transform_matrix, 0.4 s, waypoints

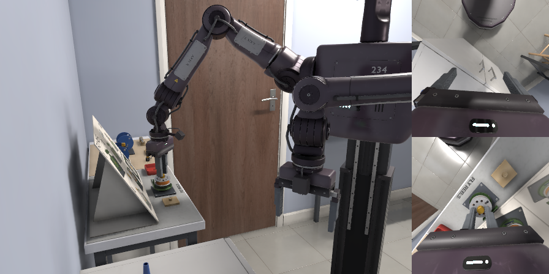R 342 -592 75, 0 1 -100, 98 21 0, 21. L 442 -45 115, 0 0 -100, 0 100 0, 110. Base. Camera 1081 155 486, -77 -57 -27, -59 81 -2
right matrix: -0.209 0.978 -0.002 0.342 0.978 0.209 0.005 -0.592 0.006 -0.001 -1.000 0.075; gripper: 0.021
left matrix: -1.000 0.000 -0.002 0.442 0.000 1.000 0.002 -0.045 0.002 0.002 -1.000 0.115; gripper: 0.110
base: 0.000 0.000 0.000

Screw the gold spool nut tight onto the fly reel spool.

right matrix: -0.295 0.956 0.000 0.342 0.956 0.295 0.001 -0.592 0.001 0.000 -1.000 0.068
left matrix: -1.000 0.000 -0.003 0.442 0.000 1.000 0.002 -0.045 0.003 0.002 -1.000 0.115
